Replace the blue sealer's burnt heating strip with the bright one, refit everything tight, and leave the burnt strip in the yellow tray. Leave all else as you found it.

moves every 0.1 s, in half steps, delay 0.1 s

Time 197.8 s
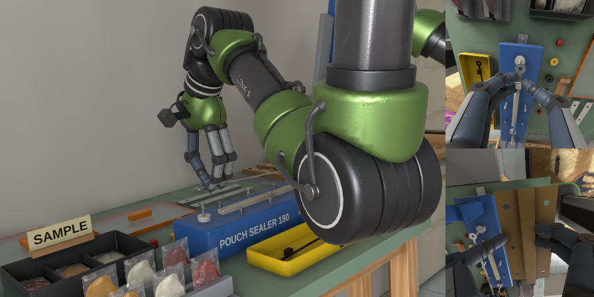C509 R558536459500600500566500425039t500472629i512528630m488528630e635525410 L492541438505600497433505574004t500510645i512489646m488490647e531526356

hold
hold
L502504500
L502506500
L502508500
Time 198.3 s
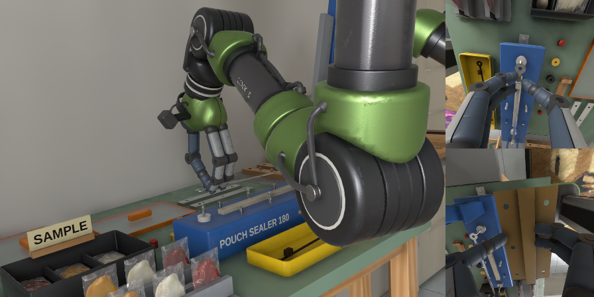C509 R558536459500600500566500425039t500472629i512528630m488528630e635525410 L493542438505600497433505574004t500510645i512489646m488490647e531526356

L502508498
L502510498
L500510498
L500510498
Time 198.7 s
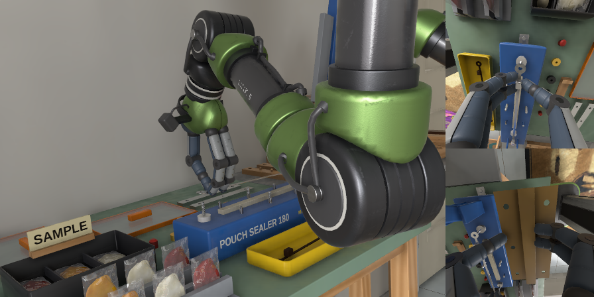C509 R558536459500600500566500425039t500472629i512528630m488528630e635525410 L493543438505600497433505574004t500510645i512489646m488490647e531526355

L500508500500502500500
L502508500
L502508500
hold
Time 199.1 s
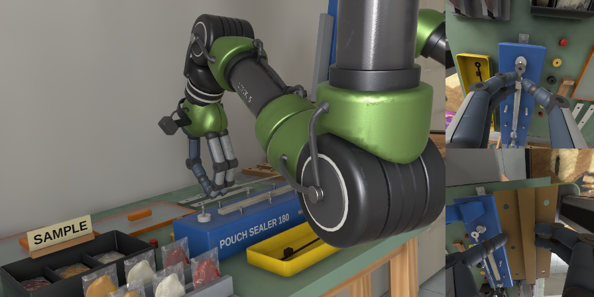C509 R558536459500600500566500425039t500472629i512528630m488528630e635525410 L493544438505600497434506575004t500510645i512489646m488490647e532526355

L500506498
hold
L500504498
hold
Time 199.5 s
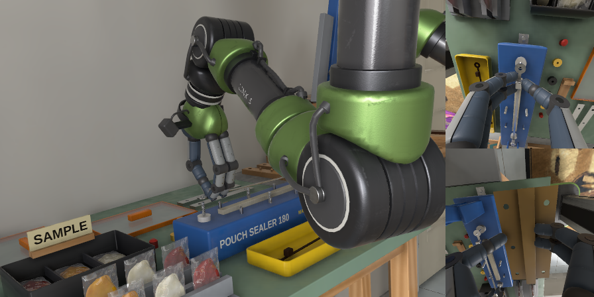C509 R558536459500600500566500425039t500472629i512528630m488528630e635525410 L493545438505600497434506575004t500510645i512489646m488490647e532526354

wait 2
L502504498
L502506498
L502508498
L502508500
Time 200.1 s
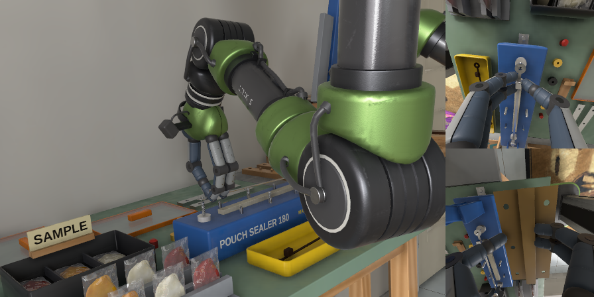C509 R558536459500600500566500425039t500472629i512528630m488528630e635525410 L493545438505600497434505575004t500510645i512489646m488490647e532526354

L500508500502500498500
L500508500
L500508498
L500506496
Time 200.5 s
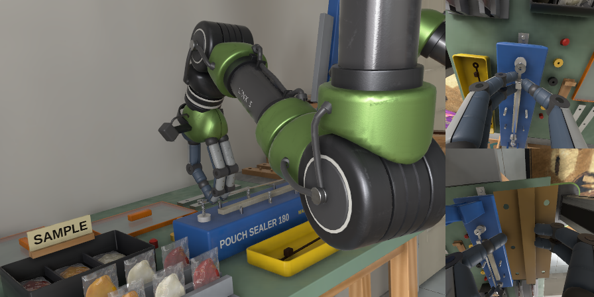C509 R558536459500600500566500425039t500472629i512528630m488528630e635525410 L493546438506600498434506575004t500510645i512489646m488490647e532527354

L501508496
L502512498
L502516498502500498500
L502520498504500498500
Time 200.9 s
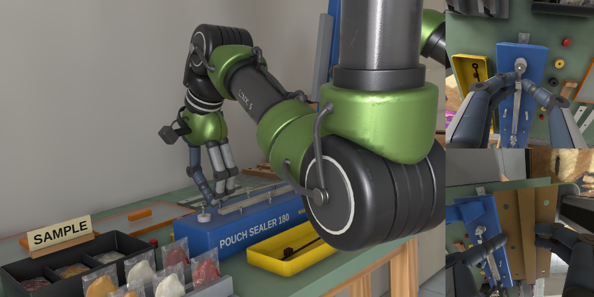C509 R558536459500600500566500425039t500472629i512528630m488528630e635525410 L493548438506600498434506575004t500510645i512489646m488490647e532527353

L500522498503500496500
L500520498503500496500
L500514500504500498500
hold
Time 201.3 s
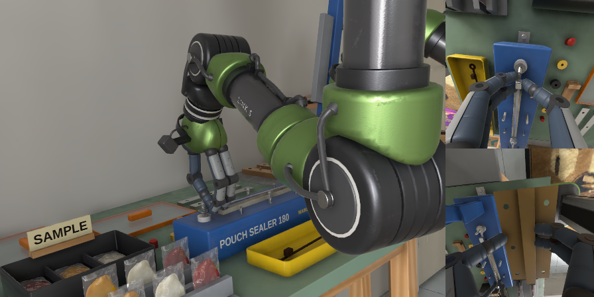C509 R558536459500600500566500425039t500472629i512528630m488528630e635525410 L493551438508600499434506575004t500510645i512489646m488490647e533527352

hold
Lt500494498i500506498m500507497
hold
hold
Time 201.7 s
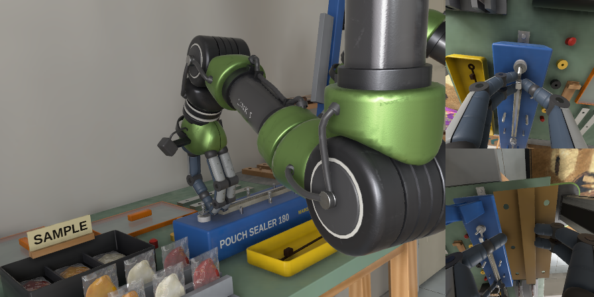C509 R558536459500600500566500425039t500472629i512528630m488528630e635525410 L493551438509600500434505575004t500510646i512489646m488490647e533527351

Lt500497499i500502499m500504499
Lt500499500i500499500m500500501
Lt500501500i500498500m500498500
Lt500503500i500497500m500497500
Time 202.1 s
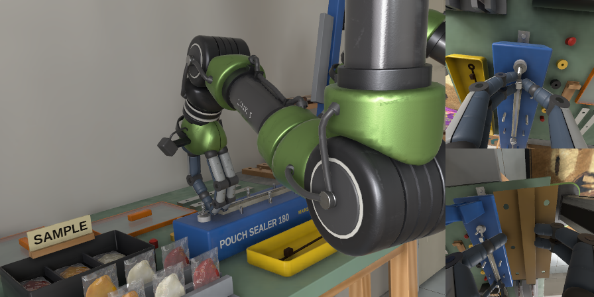C509 R558536459500600500566500425039t500472629i512528630m488528630e635525410 L493551438509600500434505575005t500511646i512488646m488490647e533527351

L502504498t500504500i500496500m500495500
Lt500508499i500493500m500492500
Lt500506500i500495500m500493500
Li500498500m500496500
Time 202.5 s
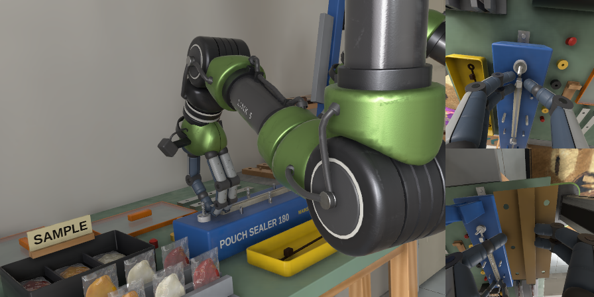C509 R558536459500600500566500425039t500472629i512528630m488528630e635525410 L493551438509600500434505575016t500517646i512483646m488484647e533527351

Lt500501500
hold
R496502499 L500498498
R486504498 L500492498
R476506499 L500482500
R470508500 L500476500
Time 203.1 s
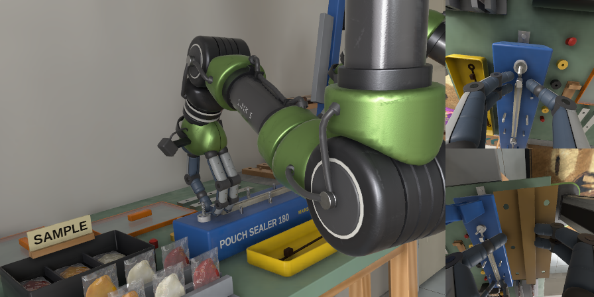C509 R557537459500600500566500425039t500472629i512528630m488528630e634525411 L493551438508600500434505575020t500519646i512482646m488482647e533527351

R466508500 L497470504
R464508500500500502500 L493468509500500502500
R456510501 L486468520
R444512501 L481474526499500504500
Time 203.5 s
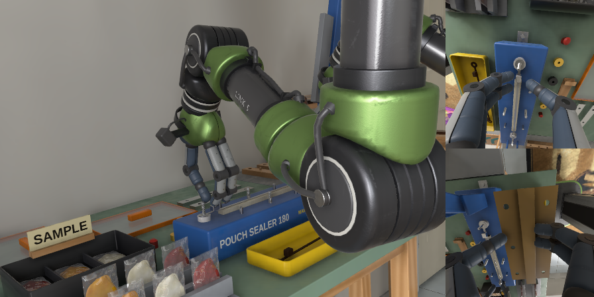C509 R553537460500600500566500425039t500472629i512528630m488528630e631526413 L492547438508600501434505575020t500519646i512482646m488482647e532527353

R432516500 L474478537499500504500
R422516502 L469486542499500506500
R418518502 L467490546501498506500
R416516502502502502500 L467492544501498506500
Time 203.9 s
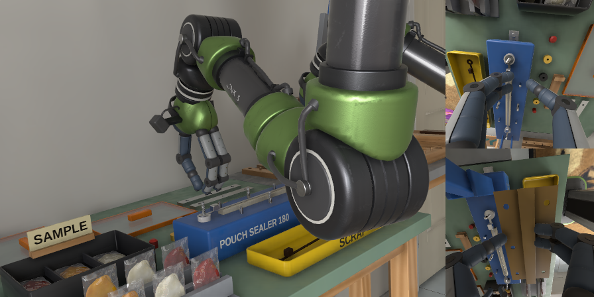C509 R542540460500600500566500425039t500472629i512528630m488528630e624527417 L489543443506600500434504575020t500519646i512482646m488482647e529526360

R416516502 L469494542501500506500
R416516502 L473494540501500506500
R415518500500500502500 L474496535501500506500
R415522500 L478496533501500506500
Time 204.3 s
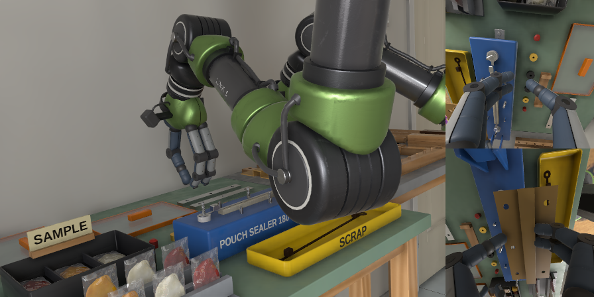C509 R529542461499600501566501425039t500472629i512528630m488528630e614527421 L483541450503600500434502575020t500519646i512482646m488482647e526524367

R426530501 L481496528
R444544501 L485496522500500504500
R466546500 L488496516
L493498509
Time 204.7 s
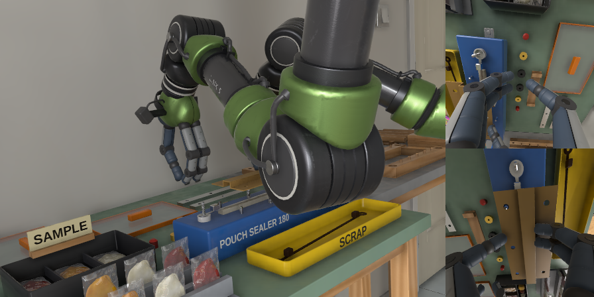C509 R517546461499600500566501425039t500472629i512528630m488528630e605526424 L480541455501600500434501575020t500519646i512482646m488482647e524523371

R494518499
hold
hold
hold
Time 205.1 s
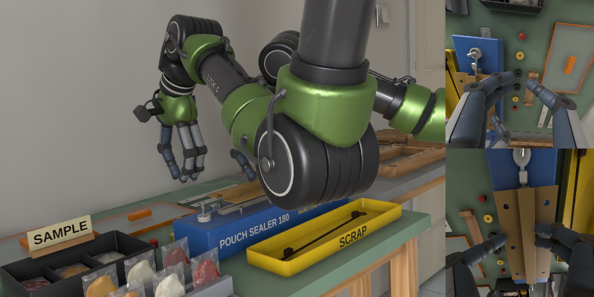C509 R515550461499600500566501425039t500472629i512528630m488528630e605526424 L479540456500600500434500575020t500519646i512482646m488482647e523523372

hold
Lt500503501i500497501m500497501
Lt500516504i500484504m500484504
Lt500536504i500465504m500464504
Lt500545501i500456501m500452500
Lt500541496i500457496m500459496
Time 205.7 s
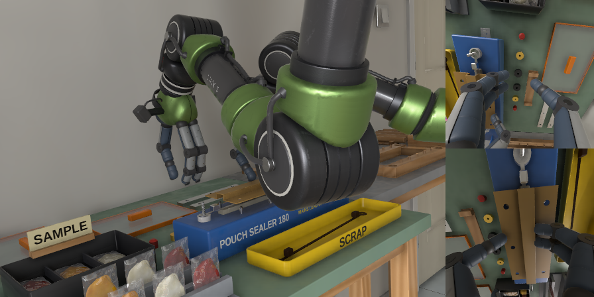C509 R515550461499600500566501425039t500472629i512528630m488528630e605526424 L479540456500600500434500575048t500533649i512469650m488468651e523523372

Lt500526495m500474495
hold
hold
hold
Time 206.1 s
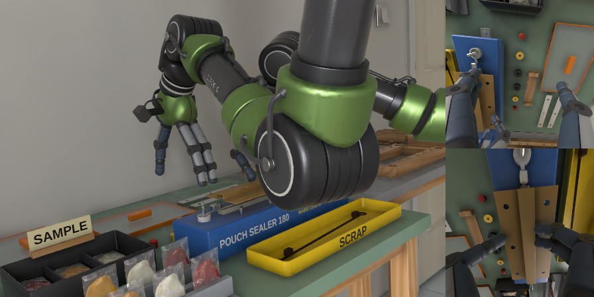C509 R515550461499600500566501425039t500472629i512528630m488528630e605526424 L479540456500600500434500575126t500573646i512427647m488427647e523523372

Lt500492500i500509500m500508500
R502504500500500498500 Lt500488500i500512500m500512500
R502506500 Lt500489500i500512500
R502510500 Lt500490500i500511500m500509499
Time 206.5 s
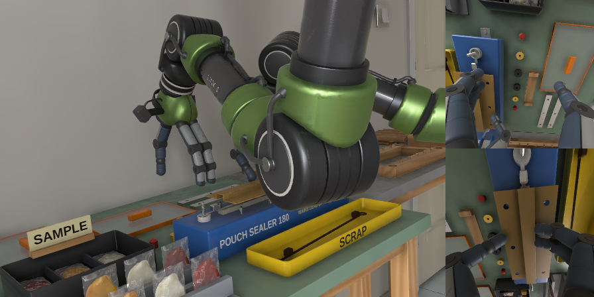C509 R515550461499600500566501425039t500472629i512528630m488528630e605526424 L479540456500600500434500575113t500566646i512436647m488436648e523523372

R502510498 Lt500489500i500511500m500510499
R502512498 Lt500489500i500511500m500510500
R502514498 Lt500490500i500511500m500511500
R500514498 Lt500490499i500511497m500512499
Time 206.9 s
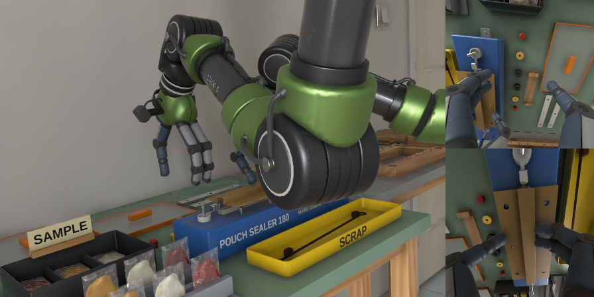C509 R515552461500600500566500425039t500472629i512528630m488528630e605526424 L479540456500600500434500575089t500553646i512448647m488447647e523523372

R500514500 Lt500490495i500512493m500511496
R500512500 Lt500489491i500512488m500512490
R502512500 Lt500487485i500512487m500513485
R502510498 Lt500488488i500511490m500511488
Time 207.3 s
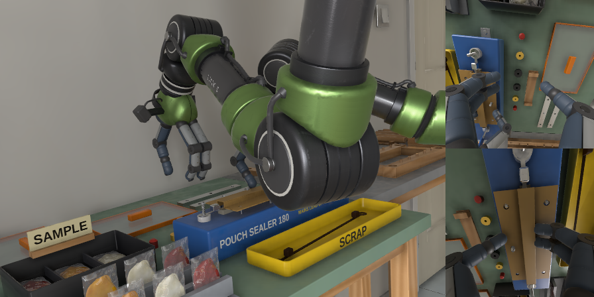C509 R515554461500600500566500425039t500472629i512528631m488528630e605526424 L479540456500600500434500575061t500541640i512464638m488462641e523523372

R502510498 Lt500489492i500510495m500510493
R502510498 Lt500490497i500509498m500510498
R502510500 Lt500491499i500506499m500506499
R502510500i500492498 Li500506499m500506499
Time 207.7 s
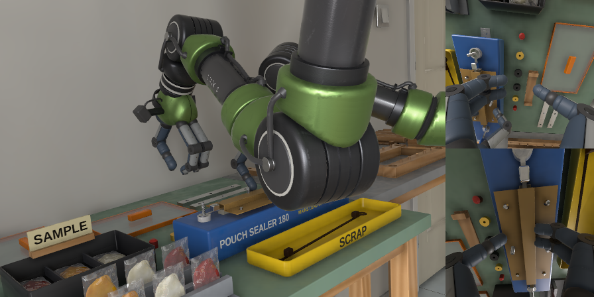C509 R515555461500600500566500425039t500472629i512528631m488528630e606526423 L479540456500600500434500575035t500527630i512475631m488475631e523523372

Lt500495500i500505500m500505500
Lt500498498i500502499m500503499
Lt500498500i500502500m500503500
Lt500498499m500501499
Lt500501500i500500501m500500501
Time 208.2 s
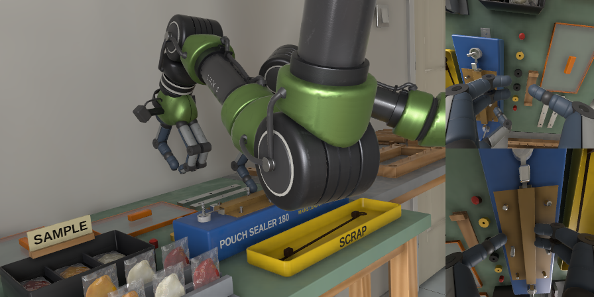C509 R515556461500600500566500425039t500472629i512528631m488528630e606526423 L479540456500600500434500575024t500521629i512480630m488480630e523523372

Lt500498499i500502499m500502499
Rt500509496i500494499m500494499 Lt500500501i500501500m500501500
Rt500503499i500498500m500498500
Rt500499500i500501500m500501500 Lt500500501
Rt500498500i500502500m500502500
Rt500496500i500504500m500504500
hold
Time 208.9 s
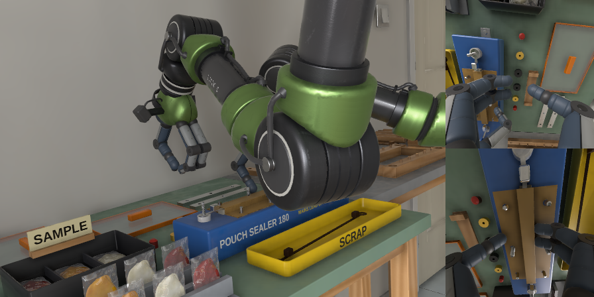C509 R515556461500600500566500425041t500471629i512529631m488529631e606526423 L479540456500600500434500575022t500520630i512481630m488481630e523523372

hold
Rt500499500
Ri500501500
hold
R500500498 L502502500
R500488498 L501502510
R500472498 L498502520
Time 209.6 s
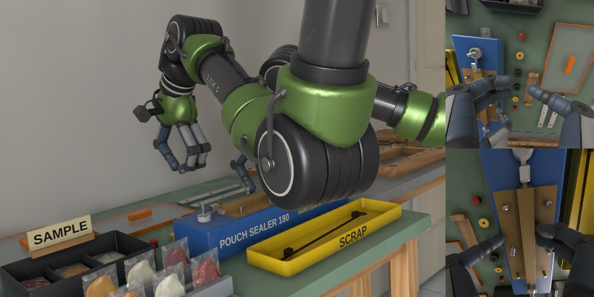C509 R515556461500600500566500425047t500468629i512532631m488532631e606526423 L479540456500600500434500575022t500520630i512481630m488481630e523523372

R502454498i500499500m500499500 L498500531
R506440497t500499500 L496500537
R522434497500506500500 L498502551
R544436495500512500500 L502504568
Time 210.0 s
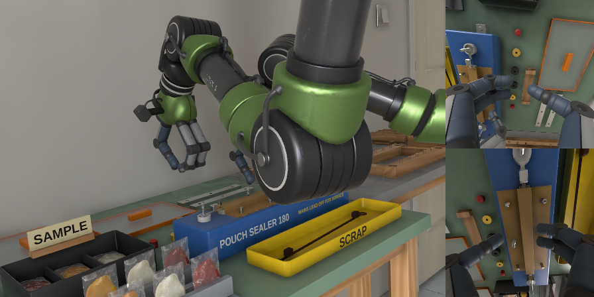C509 R515550461500600500566500425047t500468629i512532631m488532631e604526424 L478540460500600500434500575022t500520630i512481630m488481630e522522375

R569458490500522500500 L509506594502500502500
R589480487500528500500 L518508615
R601498486500532500500 L524510630502500504500
R605506485500534500500 L527512640
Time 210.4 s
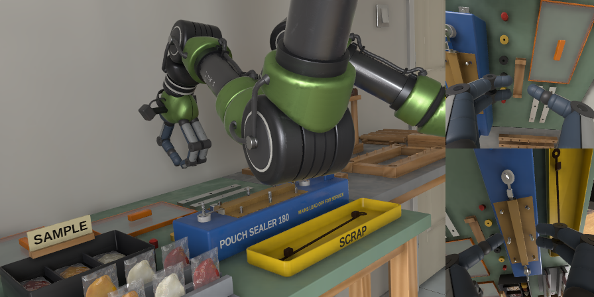C509 R523542460499600500559501419047t500467629i512531631m488531631e608526423 L479541473500600500434500575022t500520630i512481630m488481630e520518384

R607508485500534498500 L530512643504500503500
R607508485500534498500 L528512646
R605508483500532498500 L528516646
R603508483500532500500 L527524640504500503500
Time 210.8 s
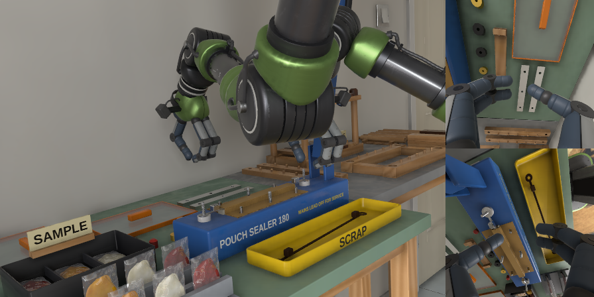C509 R539543458499600500543501410047t500467629i512531631m488531631e621527419 L483543495498600501434498575022t500520630i512481630m488481630e519509400

R595508484500530500500 L521552608
R585508488500528500500 L517580572
R571508489500522498500 L508594535
R557506489500518498500 L504588514
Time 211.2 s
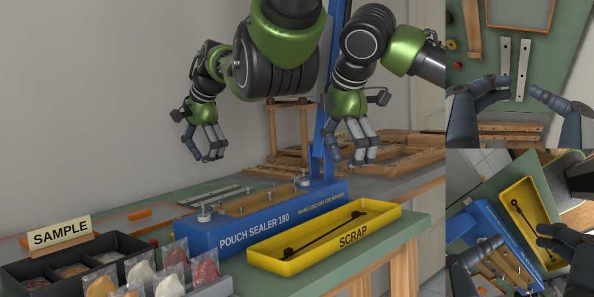C509 R554544456499600500528501404047t500467629i512531631m488531631e635525414 L486549514497600502434497575022t500520630i512481630m488481630e519495415

R537504491500512498500 L500562502
hold
L500514498
L500506498502500500500
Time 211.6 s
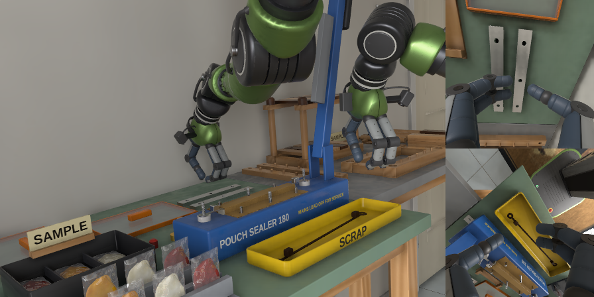C509 R562545455500600500520500402047t500467629i512531631m488531631e641524412 L486560516497600502434496575022t500520630i512481630m488481630e519492418

hold
hold
hold
hold
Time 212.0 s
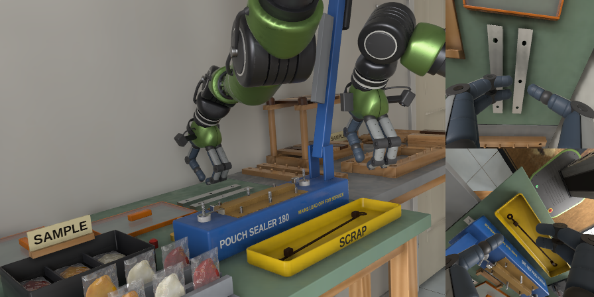C509 R562545455500600500520500402047t500467629i512531631m488531631e641524412 L486561516497600503434496575022t500520630i512481630m488481630e519493418

L500500498
hold
L498500498
hold
hold
L500500498
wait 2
Rt500498502i500502502m500502502
Rt500488510i500511510m500511510
Rt500473516i500526516m500526516
Rt500465514i500532514m500532514
